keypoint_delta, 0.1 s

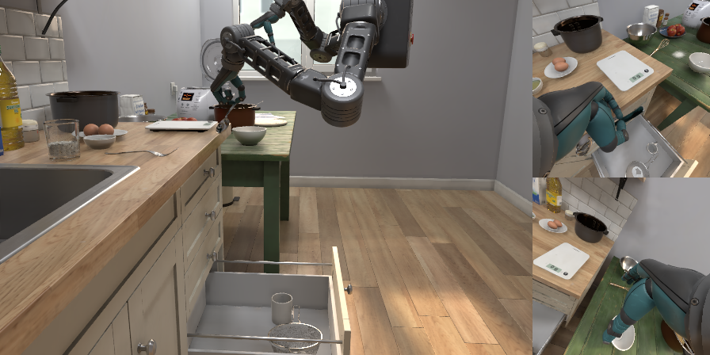R -27 -30 1841, -5 100 -5, -99 -4 15, 96, tips 15 -12 123, 21 106 124, 4 106 125, -13 107 122. L -93 144 1437, 37 88 29, 89 -24 -39, 0, tips 17 -36 106, 19 -54 108, 6 -43 68, -10 -41 61. Base. Camera 967, 0 25 97, 100 0 0

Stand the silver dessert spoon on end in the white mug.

R500500500500500500500500500t500500500 L517547508511488515512489517t501496498i501504498m500500499r500500499 B500500500
